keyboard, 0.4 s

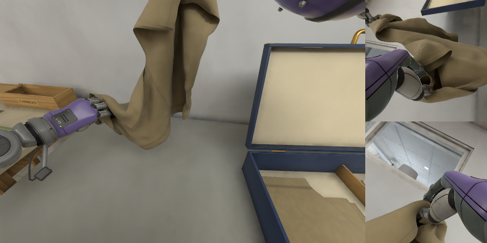R -6 -73 433, -11 58 81, -8 -82 57, 3, tips 16 41 123, 21 60 124, 4 59 125, -13 56 122. L -244 257 386, 4 48 88, -81 53 -25, 0, tips 15 -43 123, 21 -58 125, 4 -56 124, -12 -52 122. Base. Head 3 36. Camera 536, 0 59 81, 100 0 0

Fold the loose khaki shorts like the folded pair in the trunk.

R> d17 f12 s6 k1 x3 L> a12 r47 w4 k3 q3 l7
